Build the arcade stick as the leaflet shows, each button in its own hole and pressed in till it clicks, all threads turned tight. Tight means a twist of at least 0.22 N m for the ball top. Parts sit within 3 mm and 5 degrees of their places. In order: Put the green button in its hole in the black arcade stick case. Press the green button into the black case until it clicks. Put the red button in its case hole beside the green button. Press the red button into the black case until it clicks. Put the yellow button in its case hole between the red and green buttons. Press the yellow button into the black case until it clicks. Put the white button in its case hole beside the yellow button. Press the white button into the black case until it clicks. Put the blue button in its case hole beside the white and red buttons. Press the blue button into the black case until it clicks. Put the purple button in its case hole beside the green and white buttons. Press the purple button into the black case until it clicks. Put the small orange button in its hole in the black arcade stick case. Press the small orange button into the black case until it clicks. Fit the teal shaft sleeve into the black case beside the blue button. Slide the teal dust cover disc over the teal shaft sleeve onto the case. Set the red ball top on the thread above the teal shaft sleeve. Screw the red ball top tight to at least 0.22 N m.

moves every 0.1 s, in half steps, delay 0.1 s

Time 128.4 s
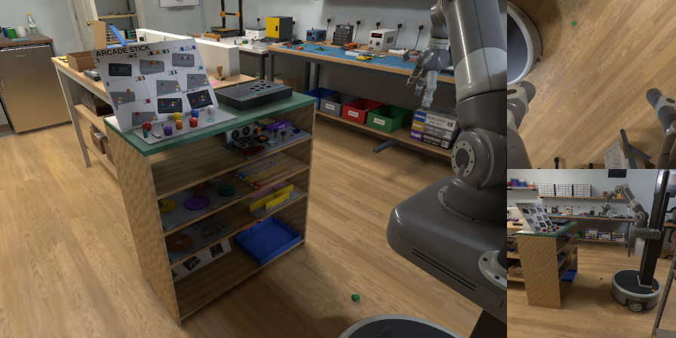C529 R655595550495600501525500597139t500418676i530625657m500581678r470625657e620507460

R500542500e500540500
R500540500e500540500
R500538498e500540498
R500540498e500542500
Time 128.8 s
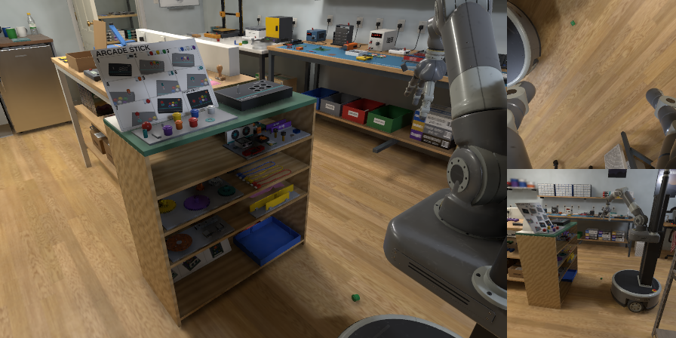C529 R655604550495600501525500597139t500418676i530625657m500581678r470625657e620516460

R500540500e500542500
R498542502e500542500
R500540500e500542500
R500542498e500542500
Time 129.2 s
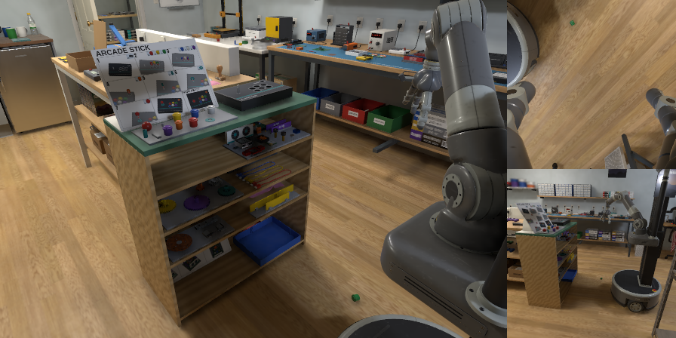C529 R655613550495600501525500597139t500418676i530625657m500581678r470625657e620525460

R500542500e500542500
R500542500e500542500
R500542500e500542500
R500540500e500542500
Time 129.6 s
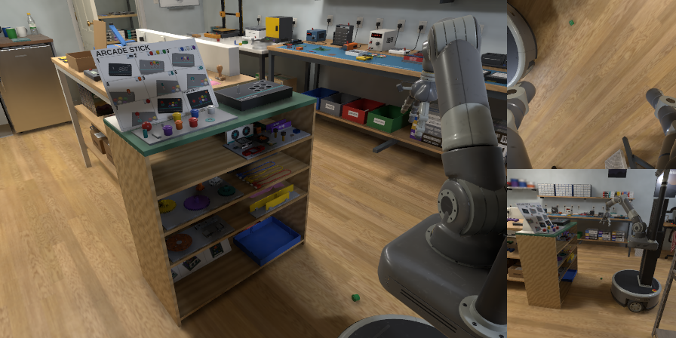C529 R655623550495600501525500597139t500418676i530625657m500581678r470625657e620535460

R500540500e500542500
R500542500e500542500
R500542500e500540500
R500540500e500538500
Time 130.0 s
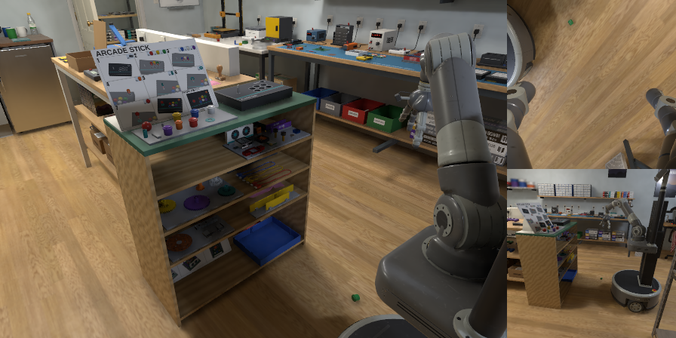C529 R655632550495600501525500597139t500418676i530625657m500581678r470625657e620544460

R500538500e500538500
R500538500e500538500
R500536500e500538500
R500536500e500538498
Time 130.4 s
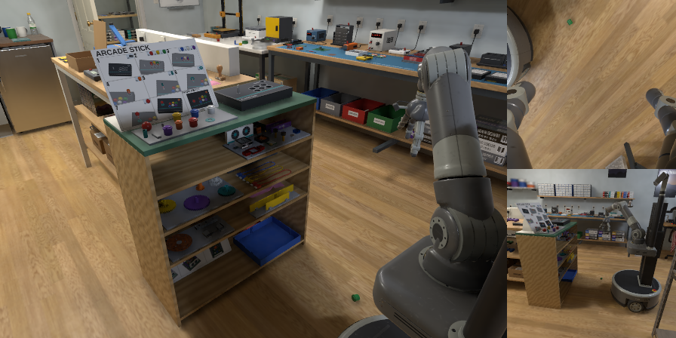C529 R655641550495600501525500597139t500418676i530625657m500581678r470625657e620552460

R500534500e500538498
R500528500e498538498
R500522500e498532498
R500516500e500520498
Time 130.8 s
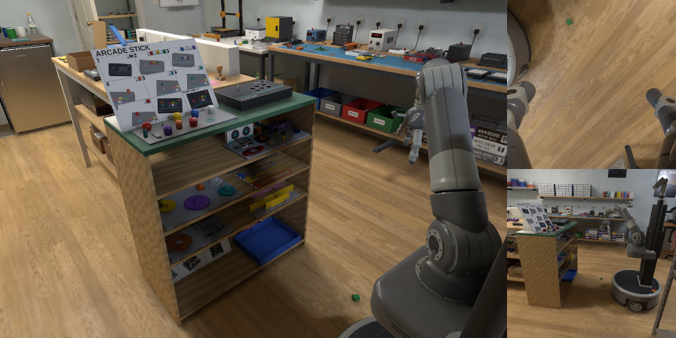C529 R655648550495600501525500597139t500418676i530625657m500581678r470625657e620561460

R500510500e500510500
hold
hold
hold
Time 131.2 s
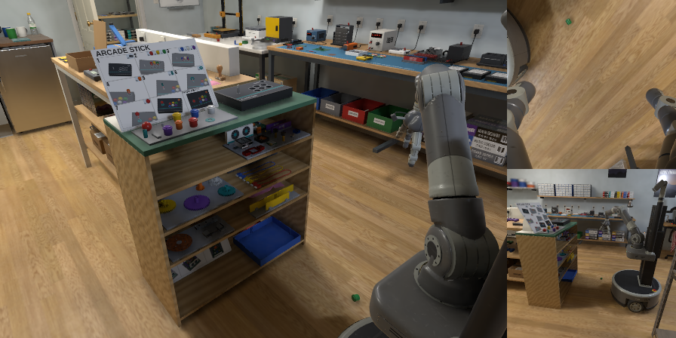C529 R655650550495600501525500597139t500418676i530625657m500581678r470625657e620564460

hold
R500506498
R500518498e500516500
R500532500e500534500
R500544502e500544500
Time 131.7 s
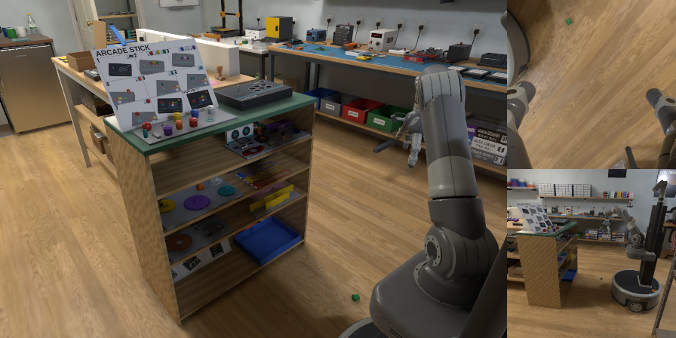C529 R655652550495600501525500597139t500418676i530625657m500581678r470625657e620565460

R500552500e500544502
R500550500e500542500
R500544500e500540500
R500536500e500538500
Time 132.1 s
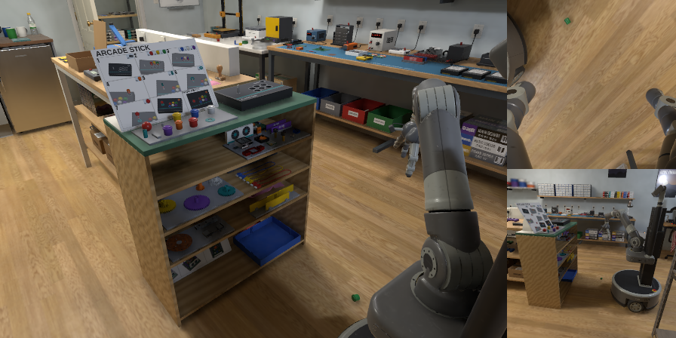C529 R655663550495600501525500597139t500418676i530625657m500581678r470625657e620575460

R498536500e500538500
R498538500e500538500
R500538500e500538500
R500530500e500536498
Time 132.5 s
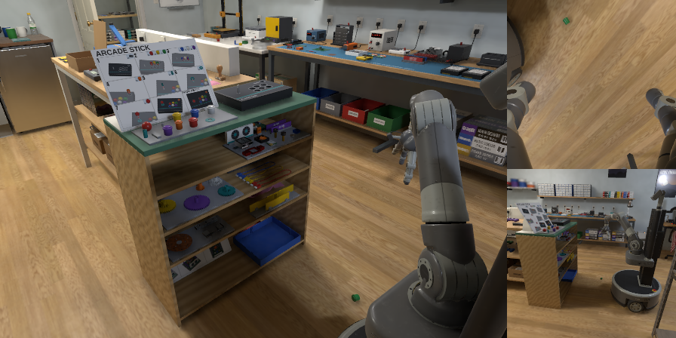C529 R655671550495600501525500597139t500418676i530625657m500581678r470625657e620583460

R500516498e500528496
hold
hold
hold
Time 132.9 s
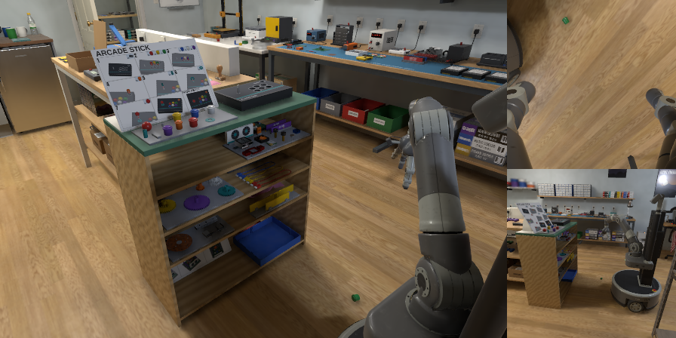C529 R655675550495600501525500597139t500418676i530625657m500581678r470625657e620589460

hold
R492522496500498498500t500502500m500499500
R481544491498494494500t500510500m500490500
R469568484497490490500t500512500m500489500
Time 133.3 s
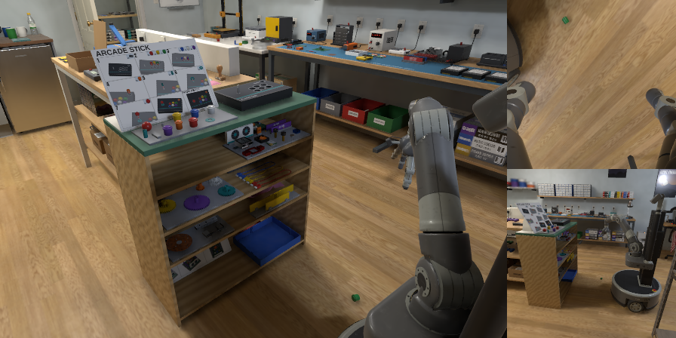C529 R654677549495600501524500597139t500418676i530625657m500580678r470625657e619589460

R463584480497488488500m500489500
R459592477499486486500t500506500m500489500
R457592477499486486500t500504500m500489500
R457590477499486486500t500505500m500489500
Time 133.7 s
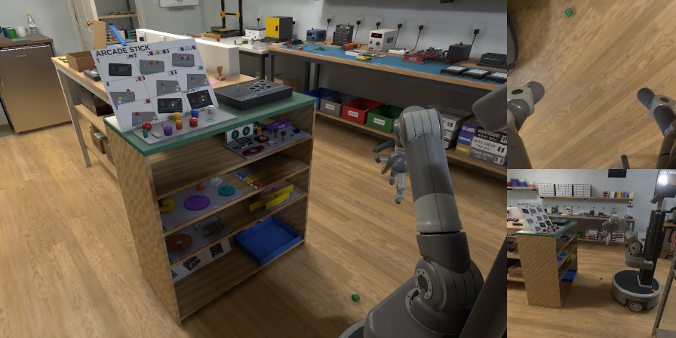C529 R647695545504600499516500599115t500429676i530625657m500567678r470625657e612589460

R459592477499486486500t500507500m500488500
R457592477501486486500t500508500m500488500
R459592477501488486500t500509500m500488500
R459592475501488486500t500509500m500488500
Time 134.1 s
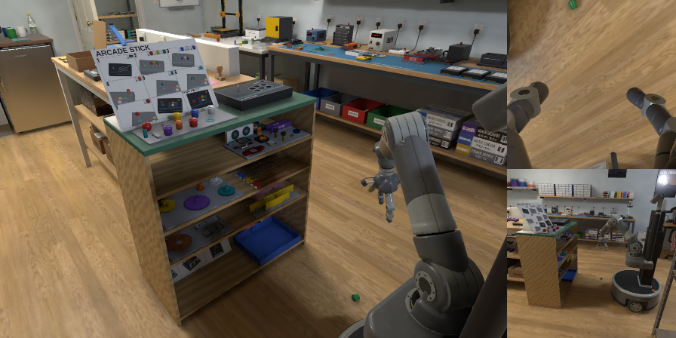C529 R638715540514599499505500600095t500435676i530625657m500553678r470625657e603593462

R459592475501486486500t500509500m500488500
R457592477501486486500t500509500m500488500
R457592477501486486500t500509500m500489500
R459592477503486486500t500510500m500495500
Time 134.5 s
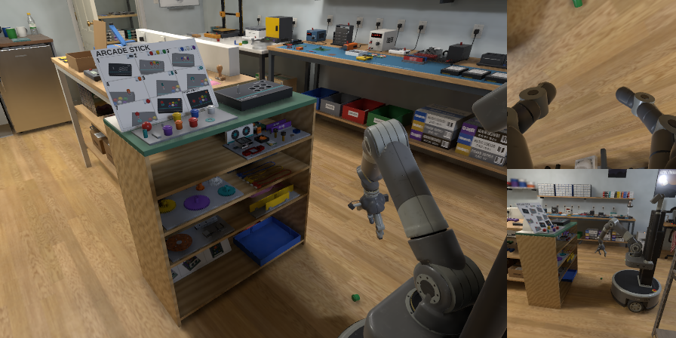C529 R628738535526597501494500600068t500446676i530625657m500538678r470625657e588603467

R459592477503486486500t500511500m500496500
R461592478503488486500t500512500
R465594478503488488500t500512500
R471596478503490492500t500504499i500499500m500493499r500499500
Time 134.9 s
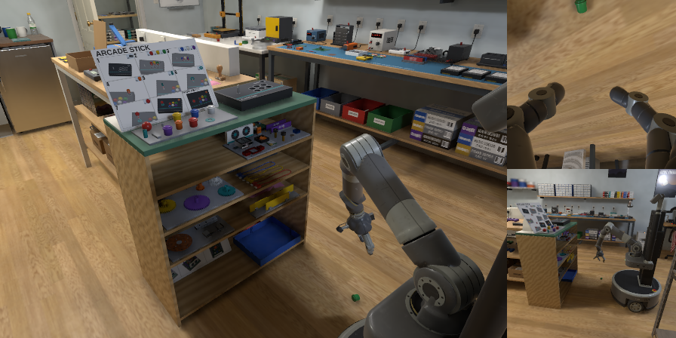C529 R619759530536593505484500599051t500458676i530625657m500533678r470625657e574618470

R479598481502492496500t500511497i500496503m500481495r500496503
R483598483502494498500t500504499i500500499m500497499r500500499
R481600481500494498500t500503500m500506501
R481600481500494498500i500503498r500503498
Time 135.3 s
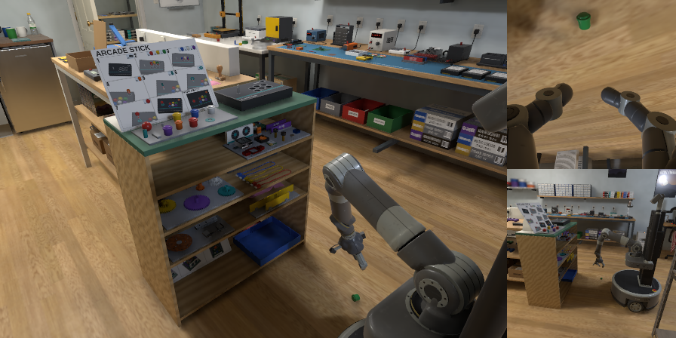C529 R615778526539592508479500598031t500466675i530622659m500521676r470622659e568631472

R481600481502494498500
R481598483502492498500
R483596483502492498500
R487578485
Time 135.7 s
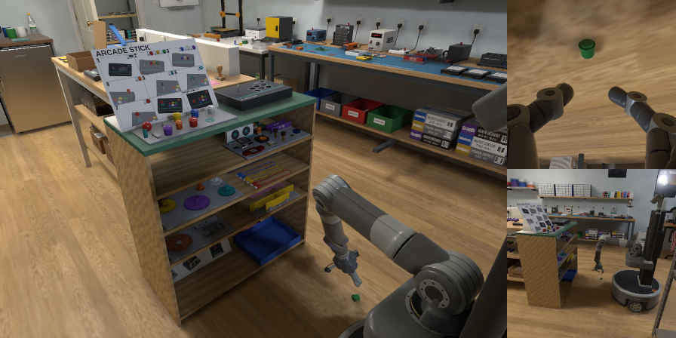C529 R611800523540591510475501597043t500466676i530626656m500532678r470626656e562651473

R491554489502496500500
R494526496
hold
hold
